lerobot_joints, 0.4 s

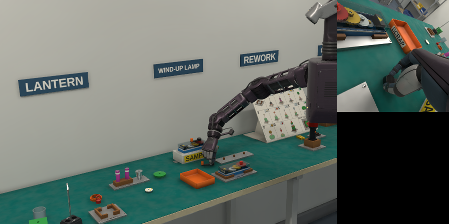R joints 68 42 -112 54 -31 44 81, 513 -241 19, 0 0 -100, 26 97 0, 8, tips 12 25 104, 13 54 105, 6 37 58, -8 34 52, -17 33 47. Torso joints 753. Base. Camera 288 1548 737, 23 -94 -25, -97 -23 -3
{"j1.pos": 67.7, "j2.pos": 42.2, "j3.pos": -111.9, "j4.pos": 53.7, "j5.pos": -30.9, "j6.pos": 44.3, "j7.pos": 81.4, "grip.pos": 9, "thumb_x.pos": 12.3, "thumb_y.pos": 25.3, "thumb_z.pos": 104.5, "index_x.pos": 12.6, "index_y.pos": 54.3, "index_z.pos": 105.0, "middle_x.pos": 5.5, "middle_y.pos": 36.8, "middle_z.pos": 58.2, "ring_x.pos": -8.2, "ring_y.pos": 33.6, "ring_z.pos": 52.4, "little_x.pos": -17.4, "little_y.pos": 33.0, "little_z.pos": 47.3, "t1.pos": 753.3, "forward.pos": 0.0, "left.pos": 0.0, "turn_left.pos": 0.0}

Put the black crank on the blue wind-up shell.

{"j1.pos": 79.2, "j2.pos": 50.1, "j3.pos": -117.1, "j4.pos": 73.2, "j5.pos": -38.6, "j6.pos": 46.2, "j7.pos": 85.9, "grip.pos": 0, "thumb_x.pos": 13.7, "thumb_y.pos": 41.1, "thumb_z.pos": 99.6, "index_x.pos": 14.6, "index_y.pos": 40.2, "index_z.pos": 100.4, "middle_x.pos": 5.6, "middle_y.pos": 36.8, "middle_z.pos": 53.8, "ring_x.pos": -8.1, "ring_y.pos": 33.5, "ring_z.pos": 49.2, "little_x.pos": -17.2, "little_y.pos": 33.1, "little_z.pos": 44.3, "t1.pos": 753.3, "forward.pos": 0.0, "left.pos": 0.0, "turn_left.pos": 0.0}
